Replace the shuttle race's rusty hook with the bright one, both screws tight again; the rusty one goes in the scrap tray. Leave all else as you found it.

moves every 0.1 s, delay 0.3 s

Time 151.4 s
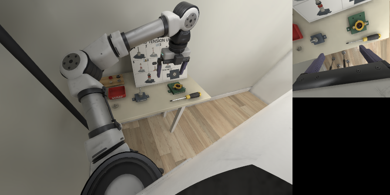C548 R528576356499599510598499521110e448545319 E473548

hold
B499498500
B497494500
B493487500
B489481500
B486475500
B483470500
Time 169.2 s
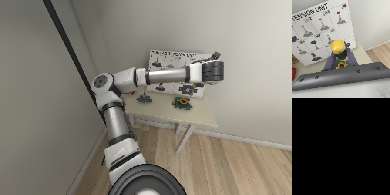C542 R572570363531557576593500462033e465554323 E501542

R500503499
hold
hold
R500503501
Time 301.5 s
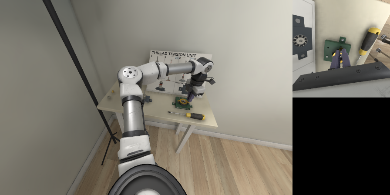C542 R571608362500600500523500403008e487550329 E501542

R500502500
R500502500
R500503500
hold
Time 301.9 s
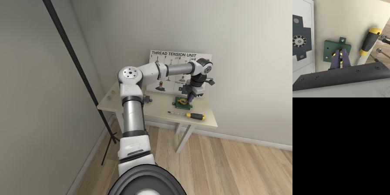C542 R571609362500600500523500403008e487550329 E501542

R500502500
R500501500
hold
hold
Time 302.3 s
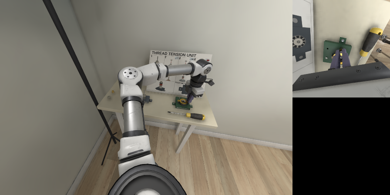C542 R571610362500600500523500403008e487551329 E501542

R500501500500522500500
R500501500500545500500
R500501500500555500500
R500501500499555500500
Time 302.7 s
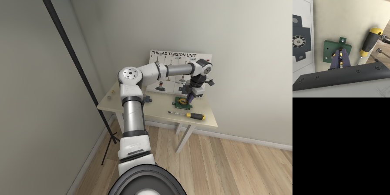C542 R571610362500600500520500402008e487551329 E501542

R500501500499555500500
R500501500500556500500
R500501500500556500500
R500501500500556500500
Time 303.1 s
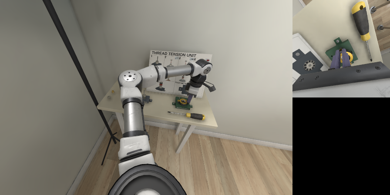C542 R571610362500600500445500417008e486555330 E501542

R500501500500556500500
R499501500500556500500
R499501500500556500500
R499501500500555501500
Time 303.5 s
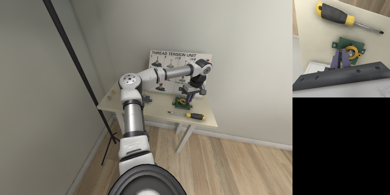C542 R571610362500600500401500483008e486559331 E501542

R499501500500555501500
R499501500500552500500
R499501500500533500500
R499501500500512501500
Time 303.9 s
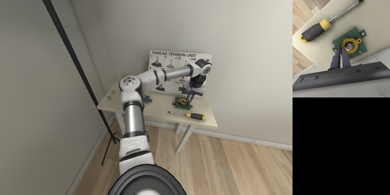C542 R571610362500600500420500560008e486562331 E501542

R499501500500502501500
hold
R499501500500500500510
R499501500500500500508
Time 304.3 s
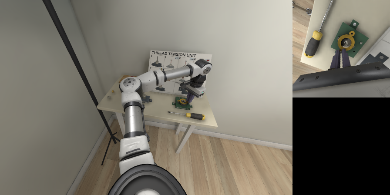C542 R571610362500600500450500587008e486563332 E501542

hold
hold
hold
hold
R500500500500496500500
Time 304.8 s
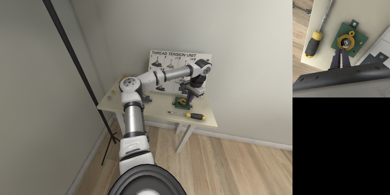C542 R571610362500600500451500587013e486563332 E501542

R500500500500477500500
R500500500500456500500
R500500500500446500500
R500500500500444500500
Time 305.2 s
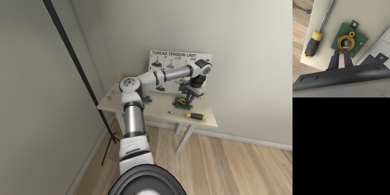C542 R571611362500600500449500586016e486563332 E501542

R500500500500444500500
R500499500500444500500
R500499500500444500500
R500500500500444500500
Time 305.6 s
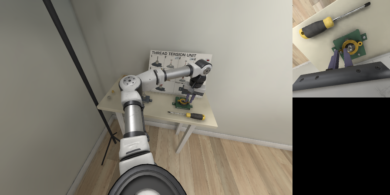C542 R571611362500600500405500530016e486561331 E501542

R500500500500444499500
R501500500500444499500
R500500500500444500500
R500500500500444500500
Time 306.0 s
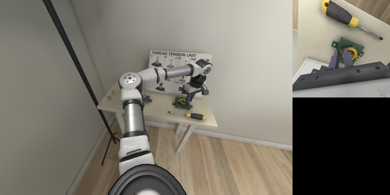C542 R571611362499600500413500451016e486557331 E501542

R500500500500444500500
R500500500500444500500
R500499500500444500500
R500499500500444500500
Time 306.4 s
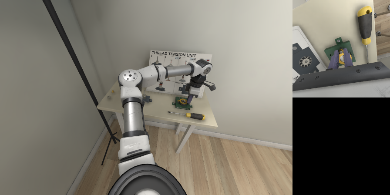C542 R571611362500600500478500403016e486554330 E501542

R500500500500444500500
R500500500500444500500e500497499
R500500500500444500500e499501500
R500500500500444500500
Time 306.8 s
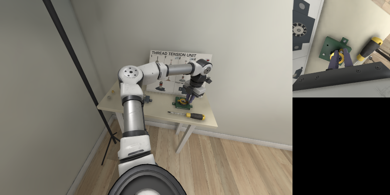C542 R571610362500600500557500418016e487549328 E501542

R500500500501444500500e500499500
R501499500501444500500e499503501
R500500500500444500500
R500500500500443500500e500503501
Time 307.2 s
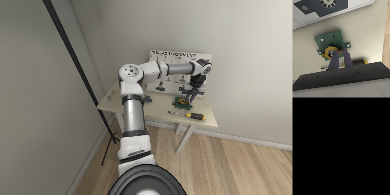C542 R571611362500600500599500486016e487547328 E501542

R500500500500444500500
R500501500500444500500
R500500500500444500500
R501499499500448500500e502491497
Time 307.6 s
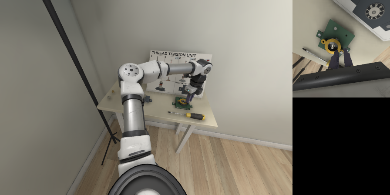C542 R571610362500600500577500564016e487548328 E501542

R500499500500467500500
R500500500500487500500
hold
R500500500500500500484
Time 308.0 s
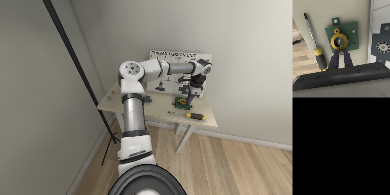C542 R571610362500600500508500600016e488544327 E501542

hold
hold
hold
hold
hold
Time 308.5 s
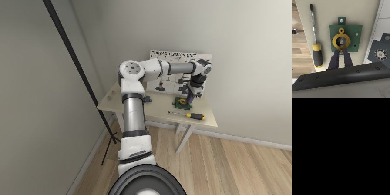C542 R571610362500600500496500600016e488544327 E501542

R500500500500504500500
R500500500500523500500
R500500500500544500500
R500500500500554500500
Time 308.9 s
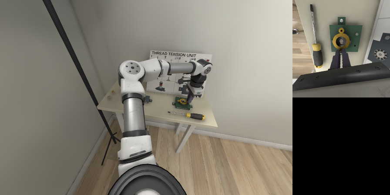C542 R571610362500600500497500600008e488544327 E501542

R500500500500556500500
R500500500500556500500
R500500500500556500500
R500501500500556500500
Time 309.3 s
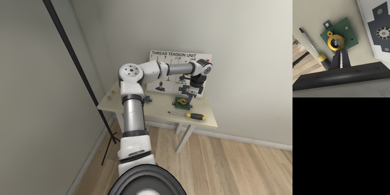C542 R571610362500600500556500583008e487547328 E501542

R500501500500556500500
R500501500500556500500
R500501500500556500500
R500501500500556500500
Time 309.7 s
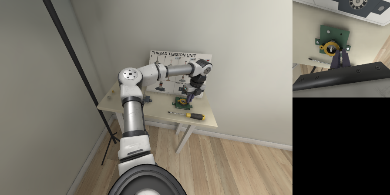C542 R571610362500600500599500514008e487552329 E501542

R500501500500556500500e500513503
R500501500500556500500
R500501500500556500500
R500501500500556500500
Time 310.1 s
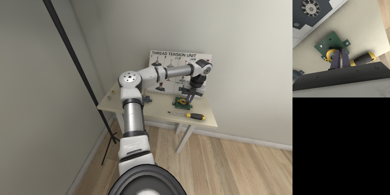C542 R571611362500600500578500437008e486556330 E501542

R500501500500556501500
R500501500500556501500
R500501500500556500500
R500501500500556500500
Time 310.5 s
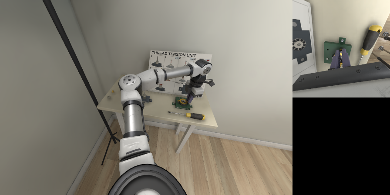C542 R571610362500600500506500400008e486560331 E501542

R500501500499556500500
R500501500499556500500
R500501500500556500500
R500501500500556500500
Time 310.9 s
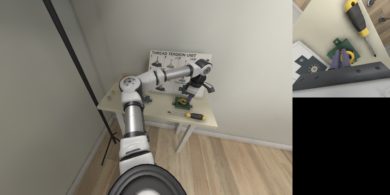C542 R571610362500600501431501428008e486562332 E501542

R500501500500556500500
R500501499500557500500
R500501499500557500500
R500501500500556500500e501508501
